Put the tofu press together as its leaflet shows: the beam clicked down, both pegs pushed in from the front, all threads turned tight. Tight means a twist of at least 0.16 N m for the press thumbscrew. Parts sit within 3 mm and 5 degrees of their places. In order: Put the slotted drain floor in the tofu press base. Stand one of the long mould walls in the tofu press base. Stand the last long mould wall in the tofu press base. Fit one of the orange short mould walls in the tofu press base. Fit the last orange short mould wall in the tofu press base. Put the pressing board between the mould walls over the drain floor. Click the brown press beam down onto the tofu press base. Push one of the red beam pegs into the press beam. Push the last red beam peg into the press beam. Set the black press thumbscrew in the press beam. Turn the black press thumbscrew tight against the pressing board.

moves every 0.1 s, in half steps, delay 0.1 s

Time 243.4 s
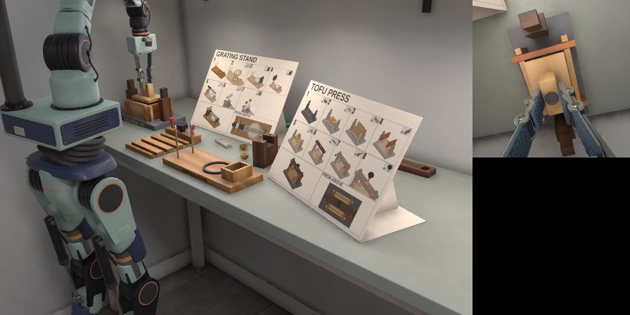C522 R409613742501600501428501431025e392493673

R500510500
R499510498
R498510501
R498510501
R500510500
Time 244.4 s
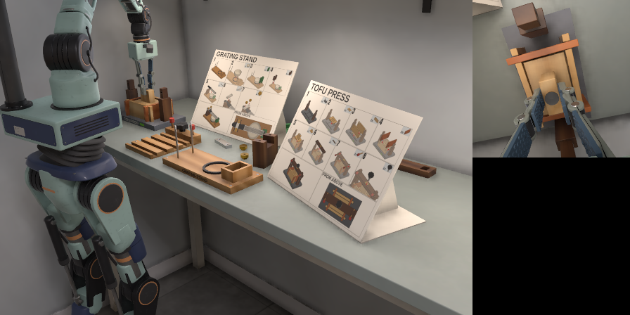C522 R409619742500600501428501431025e393496675

R500510500
R500510500
R500510500
R500510500
R500510500
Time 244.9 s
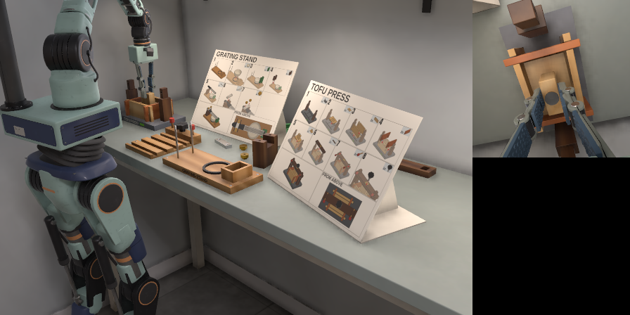C522 R409622742500600501428501431025e393497676

R500510500
R500510500
R500510500
R500510500
R500506500
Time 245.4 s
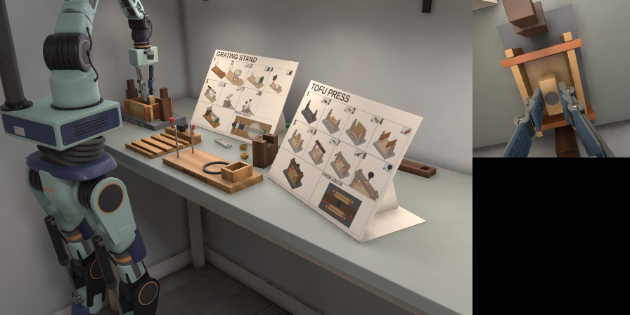C522 R409625742500600501428501431025e394498678

R500500500
hold
hold
hold
hold
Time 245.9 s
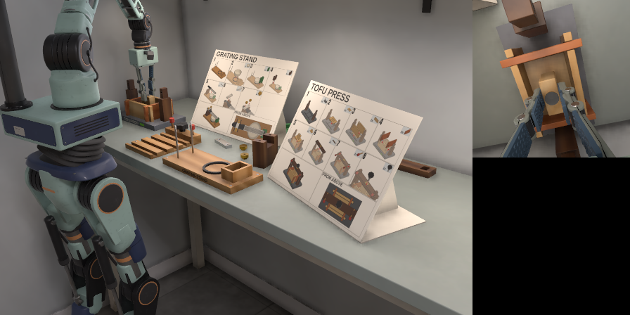C522 R409625742500600501428501431025e393498678

hold
R500500500500500500510
hold
hold
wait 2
R500490500
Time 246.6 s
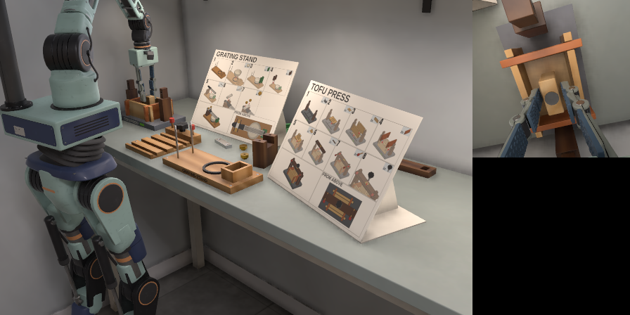C522 R409625742500600501428501431035e393498678

R500474500
R505456496
R510446489500500500533
R524444470
R541450449
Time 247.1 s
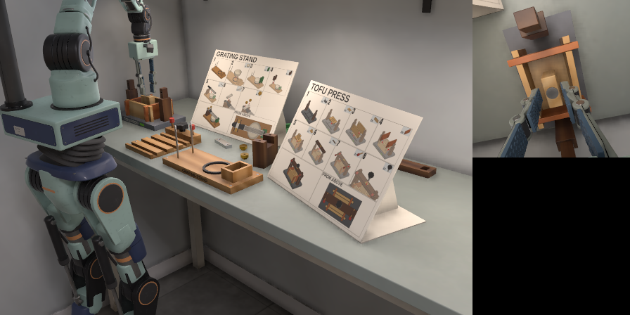C522 R410616741500600501428501431035e393494673

R554460435
R559468430498502501500
R560474432
R561476434498502501500
R553482442
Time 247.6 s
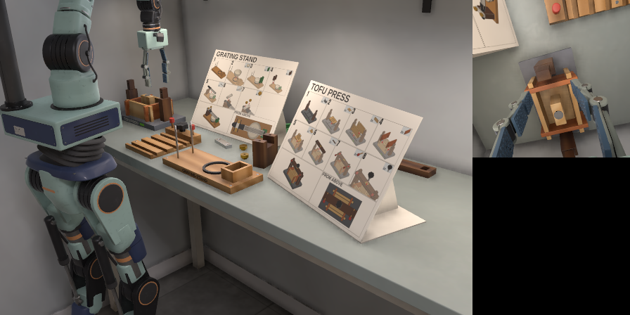C522 R424606725500600501428501431068e397484660

R546490449
R533498461497500499500
R523500473
R512500488
R505500496
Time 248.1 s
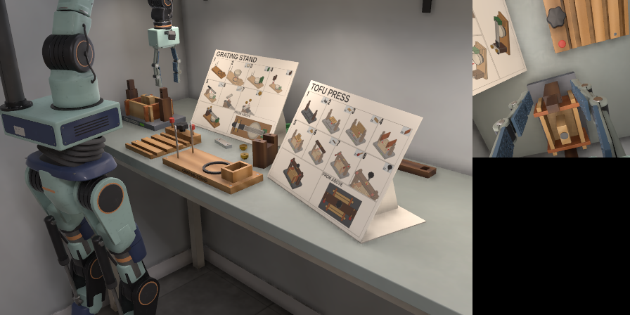C522 R435603713500600500427500432068e400481653

hold
hold
hold
B500499500
B499496500
B499491500
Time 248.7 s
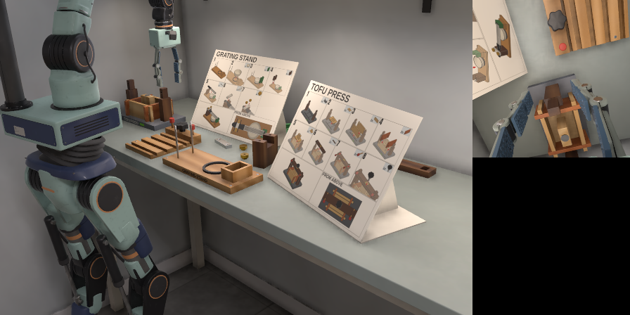C522 R436604712500600500427500432068e400481653

B499487500
B498484500
B497481500
B497477500
B497474501
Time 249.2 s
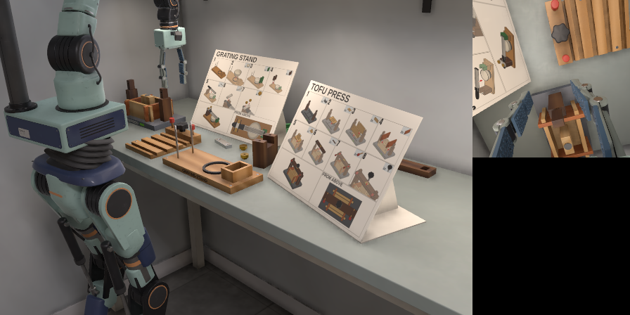C522 R442603706500600500427500432068e405481648

B497471501
B497469500
B496467500
B496466500
B495464501
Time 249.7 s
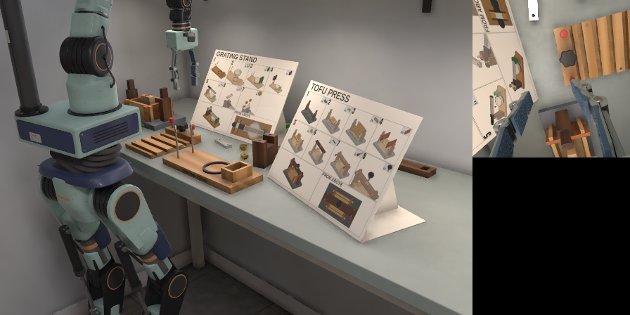C522 R454604695500600500427500432068e417481637

B495462501
B495461500
B496461500
B496461500
B496462501
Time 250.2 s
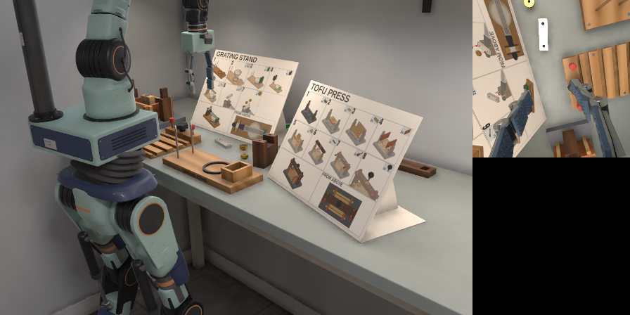C522 R469603681500600500427500431068e432481623

B495462501
B495463500
B496465500
B496467500
B496470500
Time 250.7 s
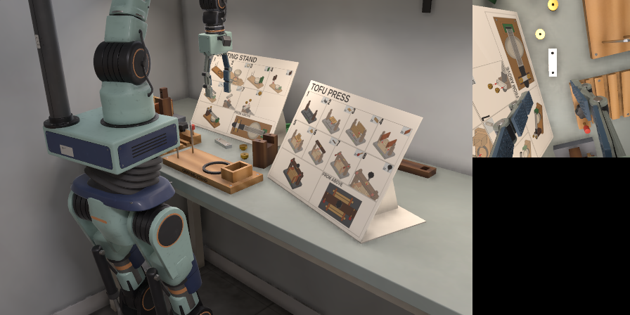C522 R484603667500600500427500431068e447481609

B497472500
B497474501
B497477501
B497480500
B498484500
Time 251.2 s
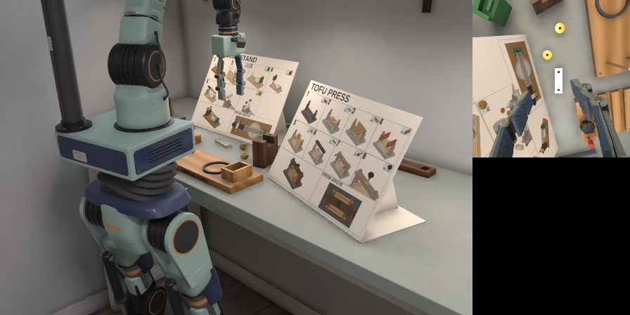C522 R494603658500600500427500431068e458481599

B499488500
B499492500
B500495500
hold
hold
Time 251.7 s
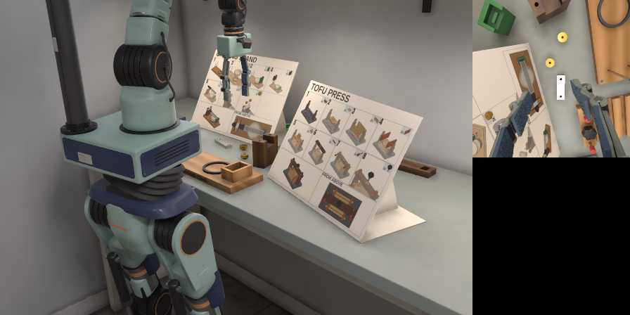C522 R498603654500600500427500431068e462481595

hold
hold
hold
R516502493
R537504484
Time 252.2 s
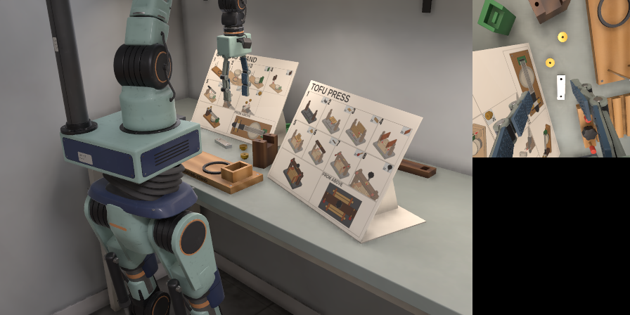C522 R498604654500600500428500431068e462481595

R565504474
R587504464
R599504461
R601504460
R601506460
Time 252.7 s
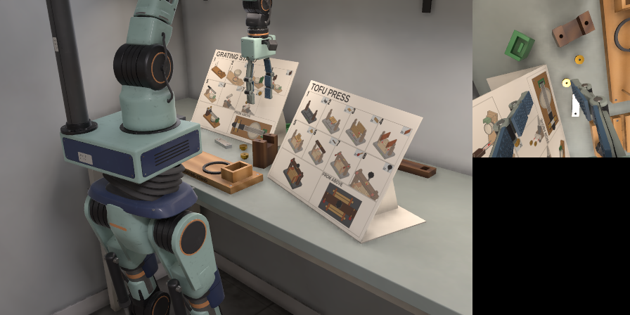C522 R518604646500600500428500431068e470483595

R604506459
R604508459
R602508460500502500500
R604510459
R601512460
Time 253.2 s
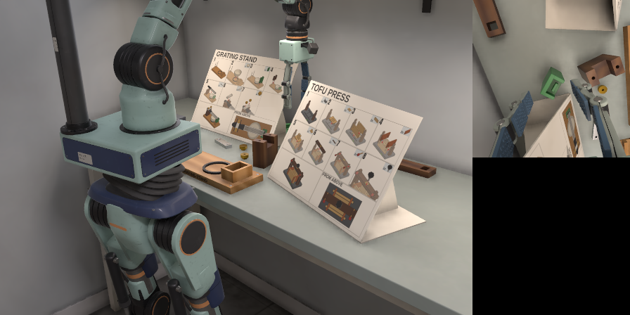C522 R546606635499600500427499432068e484489595

R600514458
R599514457
R598516455501502497500
R598518455
R597520453
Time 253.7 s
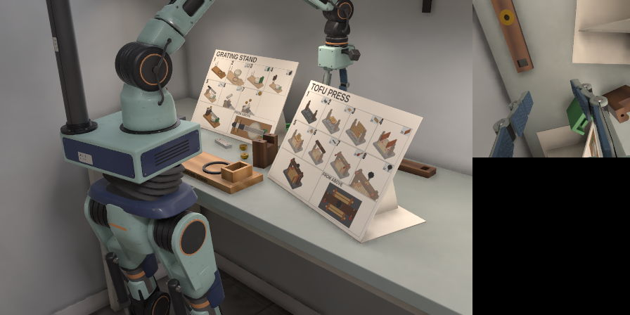C522 R573610624499600500426499432068e501500594

R597522451
R593526448
R590532447
R582544449
R571558452
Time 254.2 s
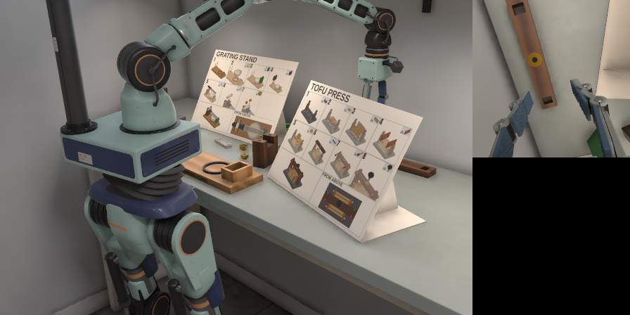C522 R599617610499600499426499432068e518519588

R549570463
R528572479
R512560493
R504538498
R500518500
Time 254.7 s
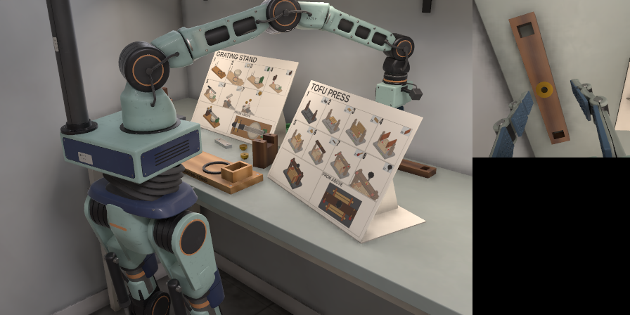C522 R608634603499600500427499432068e528537584

hold
R500500500
hold
R501500502
R507502510
R513508520502498499500
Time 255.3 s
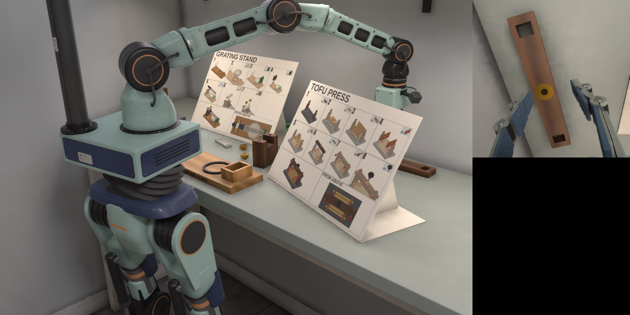C522 R608635603500600500426500432068e528538584

R510524518
R505536507
R501536502
R500530500
R500518500
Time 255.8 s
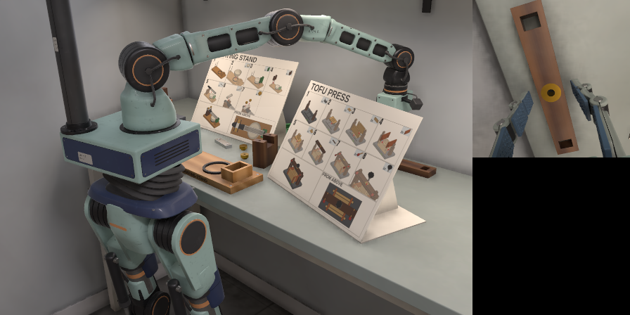C522 R610642606500600500427500432068e529547585

hold
R500500500
R500498500500500500465
hold
hold
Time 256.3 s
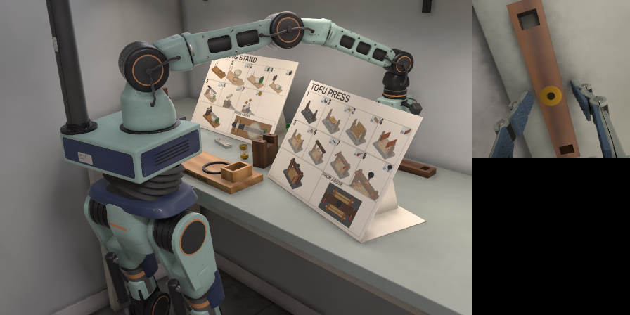C522 R610644606500600500427501432065e529548585

hold
hold
hold
hold
hold
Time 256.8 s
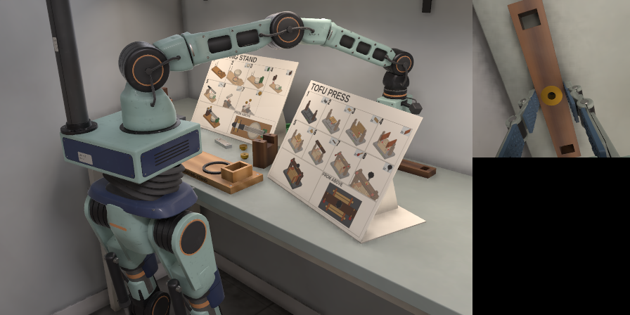C522 R610644607500600500427501432043e529548585

R500482500
R498460501
R495428502
R486408504500498500500
R470400511500490500500
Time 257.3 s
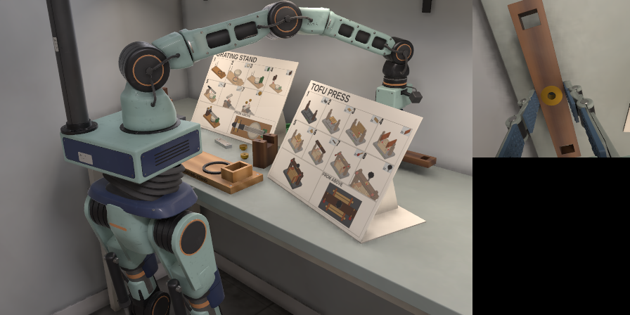C522 R609633607501600501427501432043e528541585

R449408518498484501500
R428426529498478501500
R412448539499474503500
R406470545499472503500
R406486550501474502500e448436510
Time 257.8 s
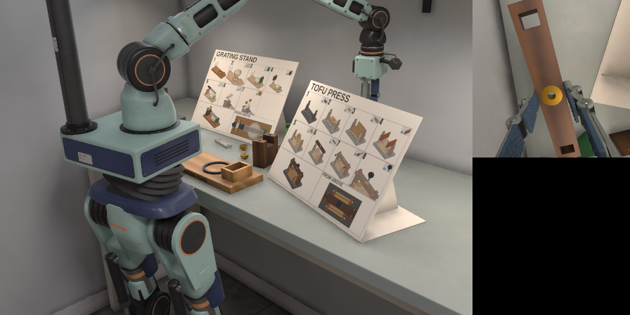C522 R592614614501600500441501419043e516514588

R403494553501478502500e449446509
R402496551499482503500e451454513
R402496551499486503500
R403494549501490502500
R402488545501494502500
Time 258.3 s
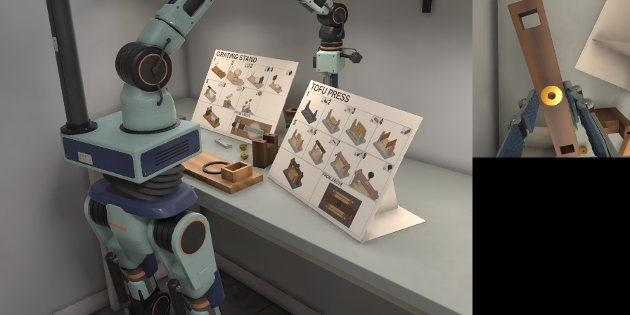C522 R565613627500600500457501410043e501499591

R399482544
R402480545498502501500
R402478545498506501500
R402478545501512502500
R403478547501516502500
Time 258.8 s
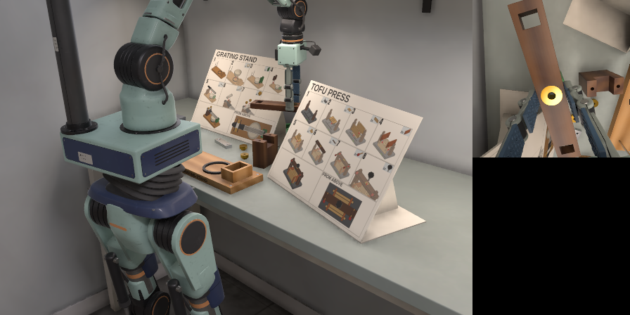C522 R538608640501600500455501411043e485489594

R407480552499520503500
R405482557498524501500
R408484560500526500500
R412486563501526502500
R415490566501524502500
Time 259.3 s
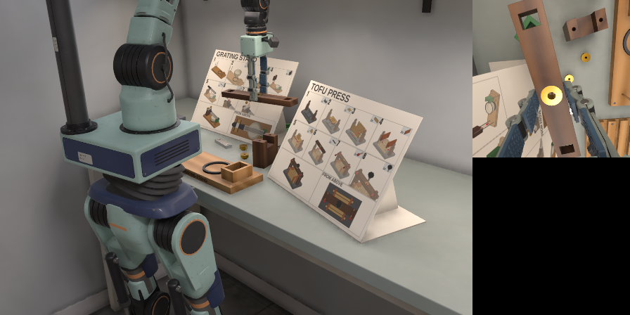C522 R513603654501600500437501422043e470484597

R416492567500520500500
R423494562500512500500
R436494554
R456496539
R470496526
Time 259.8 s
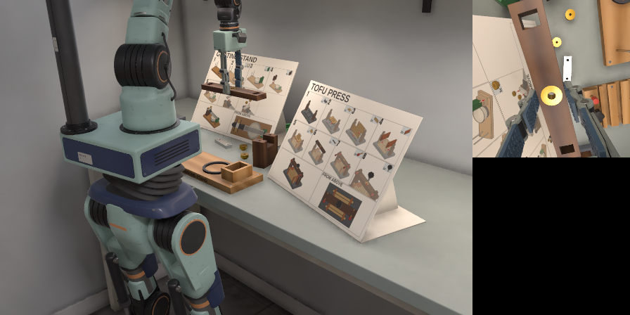C522 R493601670501600500428501431043e461486603

R484498514
hold
hold
hold
B500501500
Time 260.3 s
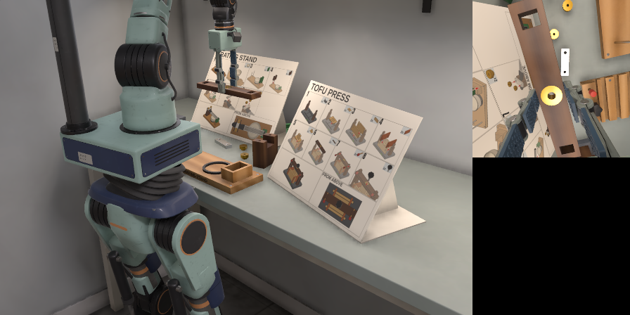C522 R490601673500600501428501431043e459486605

B499504500
B498507500
B497511500
B496515500
B495519500
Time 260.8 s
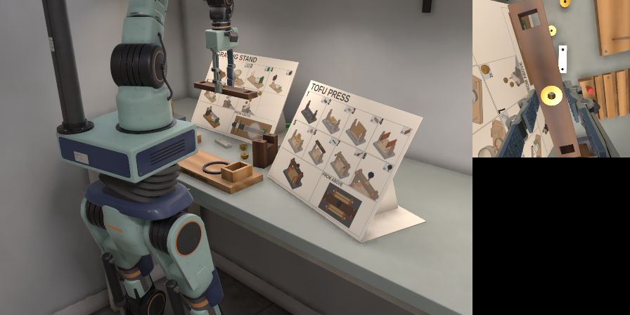C522 R487601674500600501428501431043e457486606

B495523500
B494525500
B493528500
B492531500
B492533500
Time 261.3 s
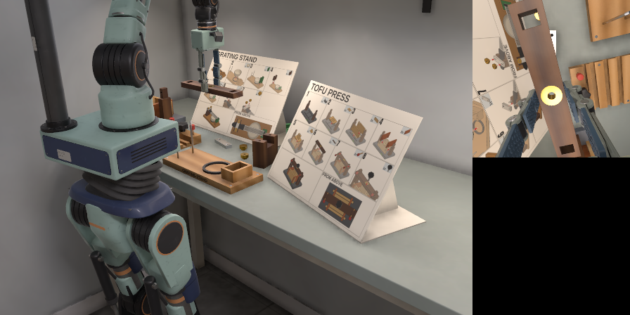C522 R474601679500600501428501431043e445486611

B491535500
B491537500
B491538500
B491538500
B490538500
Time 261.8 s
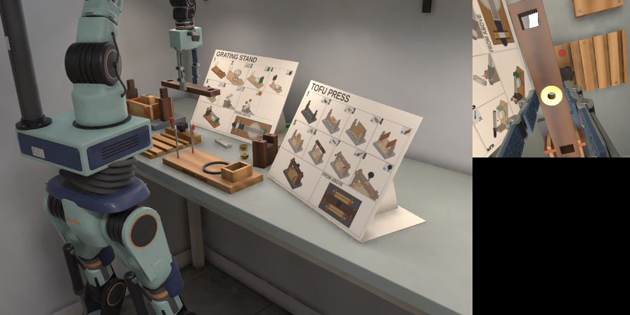C522 R455601687500600501428501431043e426486618

B490538500
B490538500
B491538500
B491536500
B491535500
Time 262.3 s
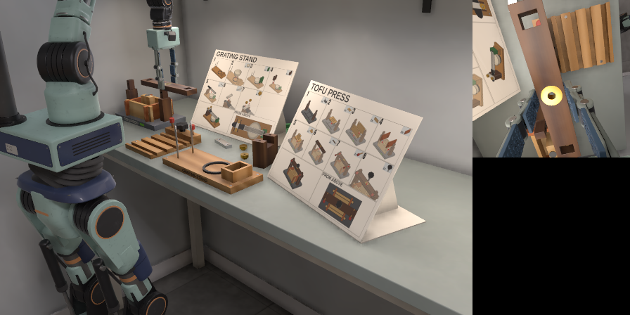C522 R435601695500600501428501431043e406486626

B492532501
B493530501
B493527500
B494525499
B495522500
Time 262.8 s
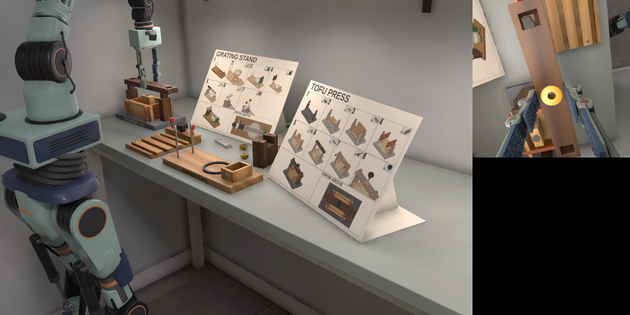C522 R419601701501600500428501431043e390486633

B495518500
B496514500
B497511500
B499507500
hold
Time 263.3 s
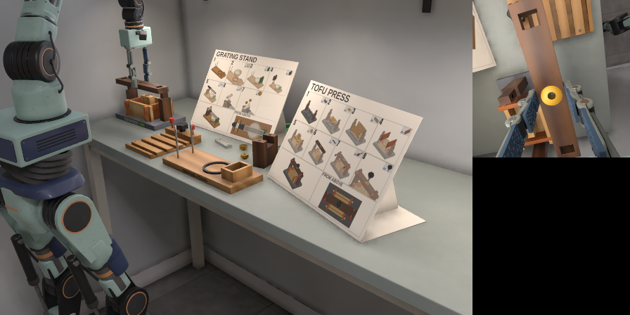C522 R411601704501600501428501431043e381486636

hold
hold
hold
hold
R499500513
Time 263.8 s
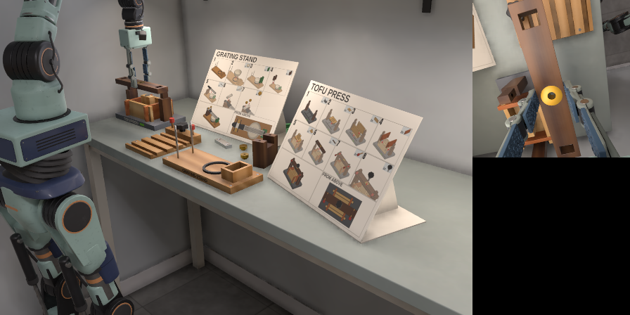C522 R411601705500600501428501431043e381486636

R498500531
R497500554
R496502570
R496502576
R496504580
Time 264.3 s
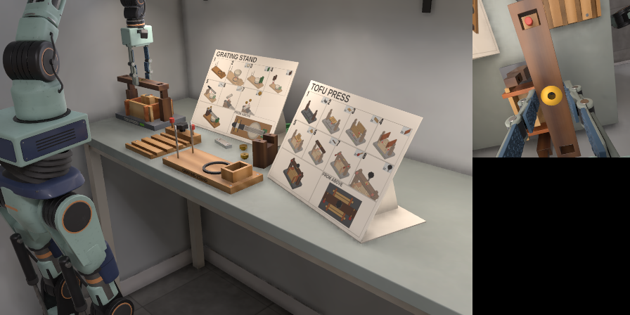C522 R411601717500600500428500431043e381492644

R495506579
R496508576
R497510567
R498512555
R498512540
